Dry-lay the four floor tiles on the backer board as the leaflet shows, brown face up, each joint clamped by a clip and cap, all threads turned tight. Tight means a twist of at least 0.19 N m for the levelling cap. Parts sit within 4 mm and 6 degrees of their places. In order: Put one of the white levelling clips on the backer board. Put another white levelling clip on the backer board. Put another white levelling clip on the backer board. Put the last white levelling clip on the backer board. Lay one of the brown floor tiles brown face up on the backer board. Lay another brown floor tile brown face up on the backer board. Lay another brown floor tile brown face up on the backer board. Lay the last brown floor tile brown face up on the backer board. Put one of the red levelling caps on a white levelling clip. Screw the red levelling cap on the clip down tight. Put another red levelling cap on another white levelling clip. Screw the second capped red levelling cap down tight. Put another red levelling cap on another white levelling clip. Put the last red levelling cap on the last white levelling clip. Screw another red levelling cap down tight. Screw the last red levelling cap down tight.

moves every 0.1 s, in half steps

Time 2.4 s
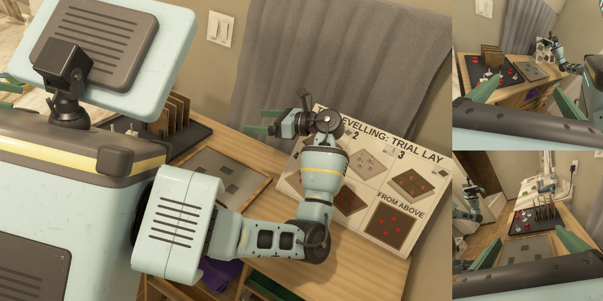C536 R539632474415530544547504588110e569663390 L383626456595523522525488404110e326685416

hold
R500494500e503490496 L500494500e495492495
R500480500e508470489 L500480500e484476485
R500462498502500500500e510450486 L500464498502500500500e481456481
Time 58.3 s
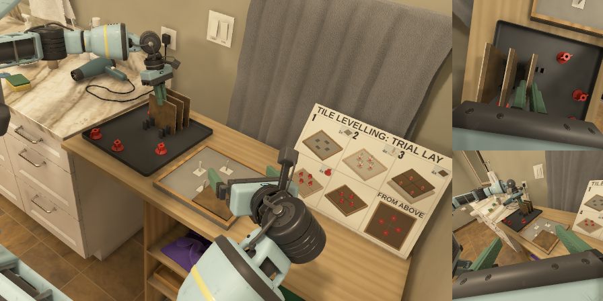C536 R523610386474530592597504526110e480633301 L466663534523596483441500419009e379612520

hold
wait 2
L498476502
L493448505
L490410509
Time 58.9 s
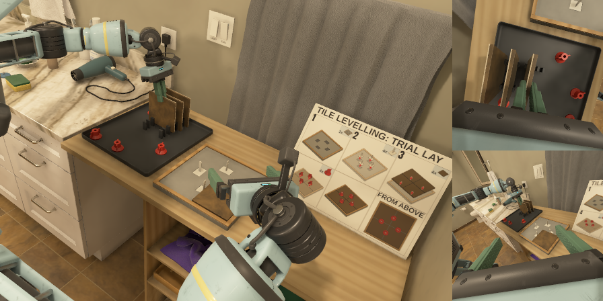C536 R524610386474530592597504526110e480633301 L465658535523596483441500419009e379610521

L488390502498496500500
L498400465485480495500e485460508
L513428423469462493500
L526470393459450493500
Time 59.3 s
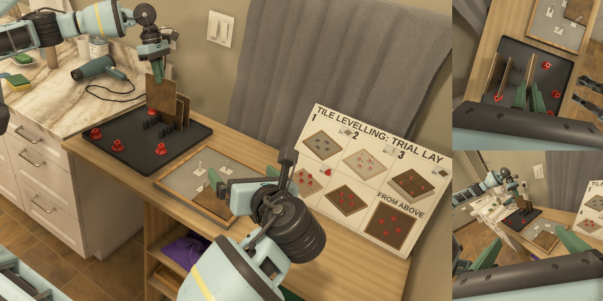C536 R523610386474530592597504526110e480633301 L465639530527594478450494414009e376603522

L532502380455442493500
L537520376451436490500
L536526382447434489500
L534532392449438490500
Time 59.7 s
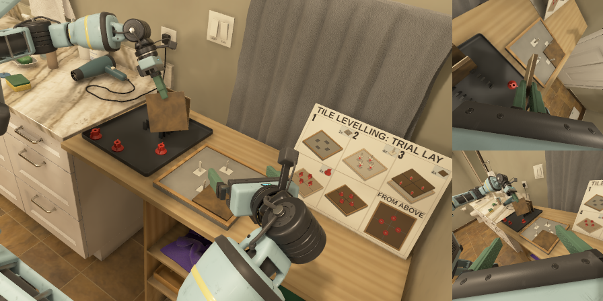C536 R523610386474530592596504526110e480633301 L472640504546581464490464407009e369611524

L532534402451440490500e480534501
L531538410453444490500
L527540419457450491500e500548490
L525544423461454492500e508578479
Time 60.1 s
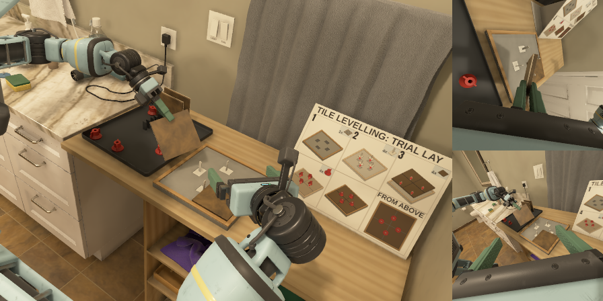C536 R523610386474530592596504526110e480633301 L479649482570562465527431432009e367620523

L524554427463454492500e512600465
L524564429463456492500
L519562444469464493500
L509556467479474494500
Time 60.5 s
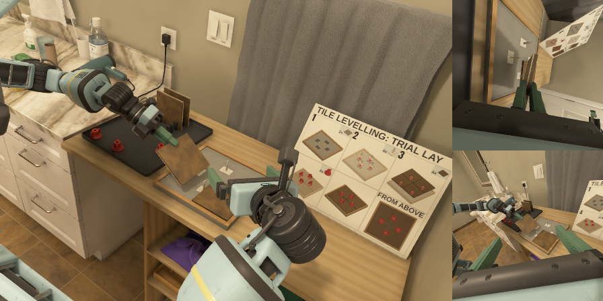C536 R523610386474530592597504526110e480633301 L484660469582551474540417461009e369641514

L504538487487486496500
L501518494
hold
hold
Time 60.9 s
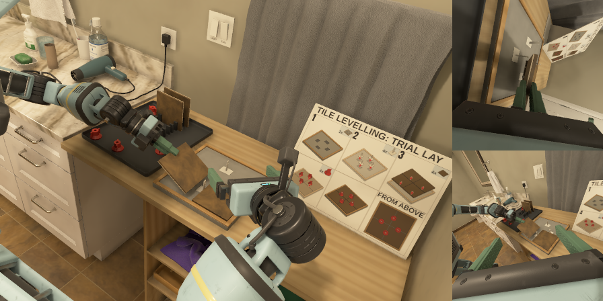C536 R523610386474530592597504526110e480633301 L485667466585548477541414471009e369647511

hold
hold
L502506500498498498500
L504512503496498497500
L504512503
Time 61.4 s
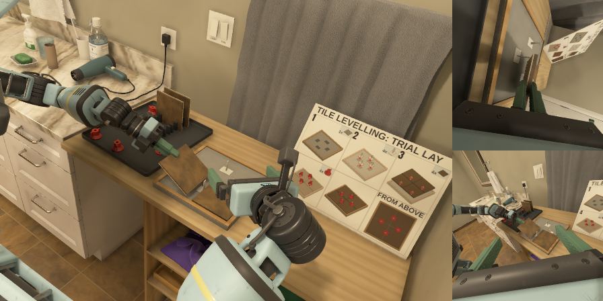C536 R523610386474530592597504526110e480633301 L486669466585547478541413472009e368649510

L506508501
L507510497500500498500
L507510495
L509510493
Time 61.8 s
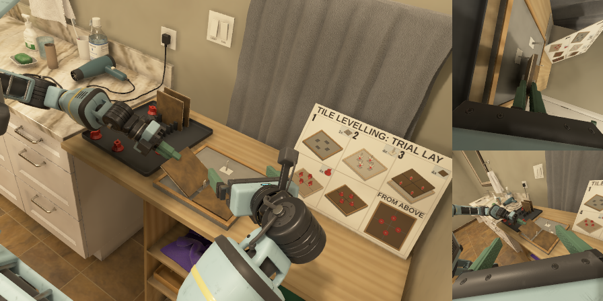C536 R523610386474530592597504526110e480633301 L487671466585547478541413472009e369650509

L509510493500500500527e509502495
L505506495e506498499
hold
hold
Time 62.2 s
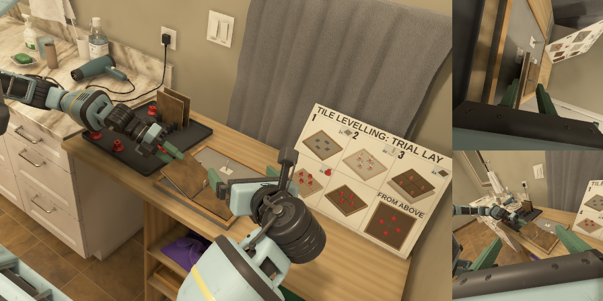C536 R523610386474530592597504526110e480633301 L488672465585547478541413472036e371650508

L500502500500500502500
L498510502507500509500
L493518503513500518500
L493522505516500525500
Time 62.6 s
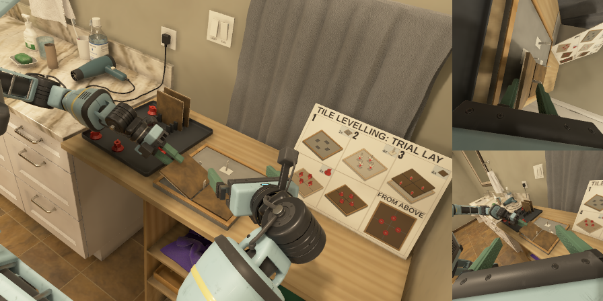C536 R523610386474530592597504526110e480633301 L487675465580556481549419467036e372649508

L493524505516500525500
L495522505516500523500
L495518503515500521500
L491512507515500523500
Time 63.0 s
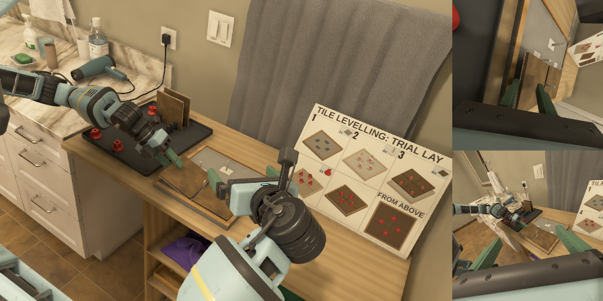C536 R523610386474530592597504526110e480633301 L486680466569571488562433458036e379645508

L486506510516500525500e530472503
L487502508518500527500e536468500
L491504505516500525500e538474492
L500504498512500516500
